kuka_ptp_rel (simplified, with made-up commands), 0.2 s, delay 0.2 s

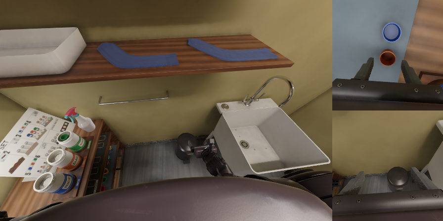R joints -13 63 -62 121 48 -34 42, 362 -237 986, 78 0 -62, 0 -100 0, 104. L joints -5 29 89 42 -16 -70 20, 63 718 848, 0 0 -100, 100 7 0, 62. Torso joints 946. Base. Head -7 53. Camera 125 -8 1650, 60 -7 -80, -12 -99 0

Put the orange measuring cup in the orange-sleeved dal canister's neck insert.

R: PTP_REL {A1 -0.01, A2 0.04, A3 0.01, A4 -0.01, A5 -0.03, A6 0.03, A7 0.07}
L: PTP_REL {A1 0.16, A2 1.32, A3 -0.48, A4 -3.35, A5 0.78, A6 2.05, A7 -0.54}
